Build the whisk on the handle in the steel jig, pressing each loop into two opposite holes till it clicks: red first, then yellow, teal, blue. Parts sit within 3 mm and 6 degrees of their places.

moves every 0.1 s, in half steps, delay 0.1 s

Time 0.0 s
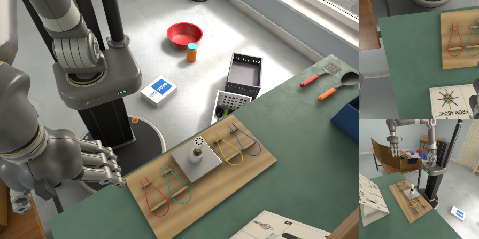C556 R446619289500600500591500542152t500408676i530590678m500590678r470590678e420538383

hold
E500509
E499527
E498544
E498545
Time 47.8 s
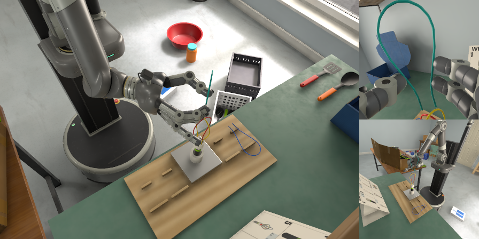C556 R515624346598501478478530407034t500470675i530527678m500528678r470598675e417544412

R499502498500500500500
hold
R500502500
R500508500501502502500
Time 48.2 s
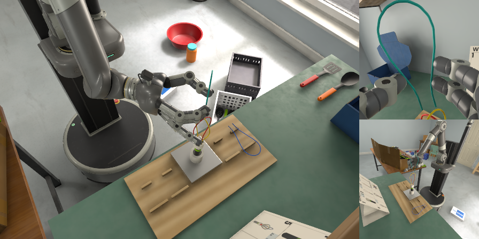C556 R515624346598501478479530407034t500470675i530527678m500528678r470598675e417544412

R500518500501504502500
R500528500
R500542500
R499554498
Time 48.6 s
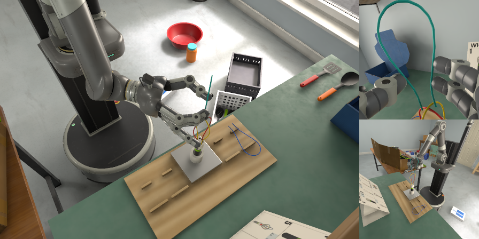C556 R515632346597502476477531408034t500470675i530527678m500528678r470598675e420546408

R499560498
R500560500
R501560502
R500562500
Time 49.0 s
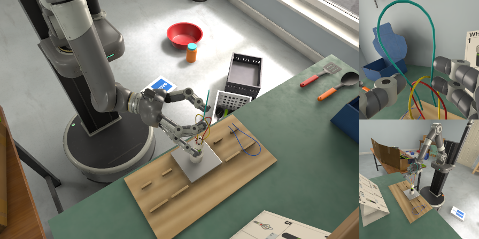C556 R515646346597502476477531408034t500470675i530527678m500528678r470598675e425553398

R499558498e525538461
R500550500
R500540503
R498532501
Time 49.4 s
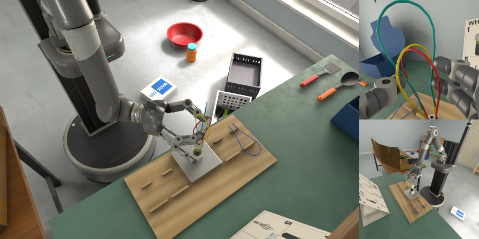C556 R515655346597502477477531408034t500470675i530527678m500528678r470598675e429561390

R499522498
R500512500
R501508502
R500504500
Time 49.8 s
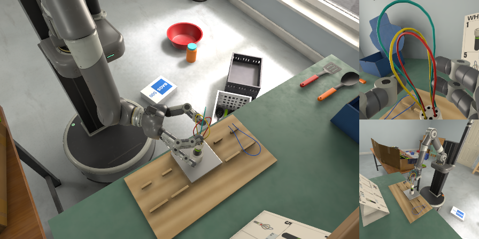C556 R515659346597502476477531408034t500470675i530527678m500528678r470598675e430564387

hold
R500500500
hold
hold
R501504502
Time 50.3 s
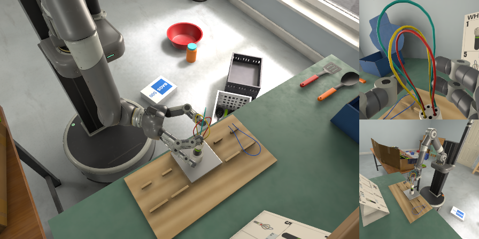C556 R515659346597502476477531408034t500470675i530527678m500528678r470598675e430564387

R501508502
R500508500
R500506500
R498506501
